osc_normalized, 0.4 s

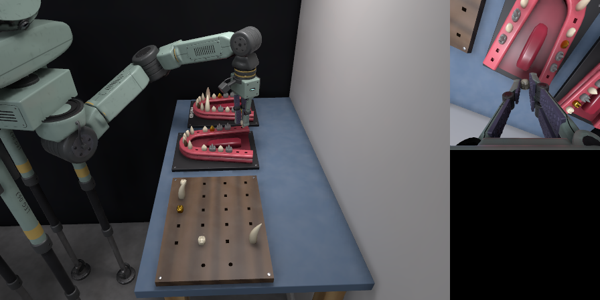R 707 202 98, 0 -1 -100, -61 80 0, 16. Camera 770 -622 584, -12 80 -59, 99 14 -1

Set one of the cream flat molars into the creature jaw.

[-0.038, 0.294, -0.057, -0.003, -0.001, -0.417, 1.00]
